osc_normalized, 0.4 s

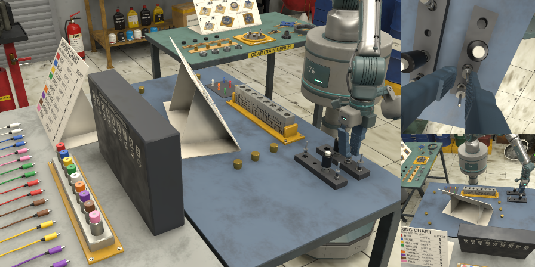R 472 509 61, -1 0 -100, -100 -1 1, 20. Base. Camera 1344 1219 726, -40 -77 -50, -88 48 -2

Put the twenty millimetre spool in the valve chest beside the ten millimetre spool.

[0.002, -0.001, 0.016, 0.000, 0.000, 0.000, 1.00, 0.000, 0.000, 0.000]
